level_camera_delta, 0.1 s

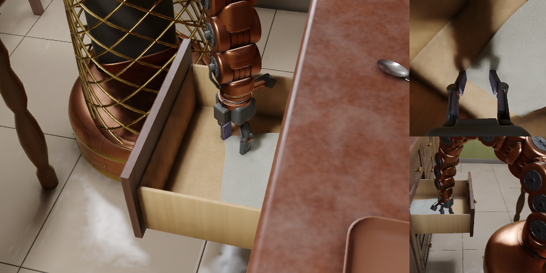R 25 914 828, 0 100 0, 65 0 -76, 48. Camera 1419, -3 74 68, 100 5 0

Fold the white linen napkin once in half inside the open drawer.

R500503500500499500490
